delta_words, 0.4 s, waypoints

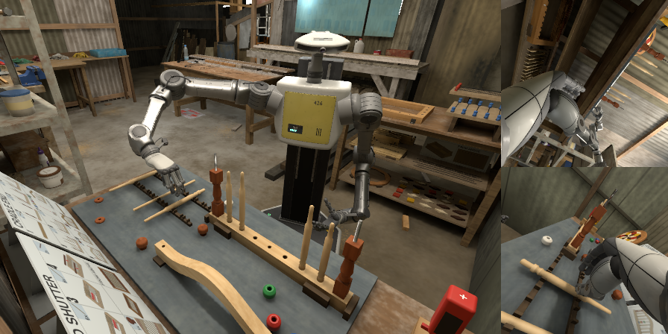R -255 549 794, 22 95 -20, 71 -30 -63, 27, tips 15 29 134, 25 72 135, 7 72 136, -11 44 71. L 335 760 951, -63 -77 -10, 50 -50 70, 104, tips 9 10 133, 25 -112 135, 6 -113 135, -11 -113 131. Base. Camera 1395, 1 49 87, 100 -2 0

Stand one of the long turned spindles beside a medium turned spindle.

R left 1 down 50 near 1 tipaway 0t500500500r500500499 L right 0 B500500500
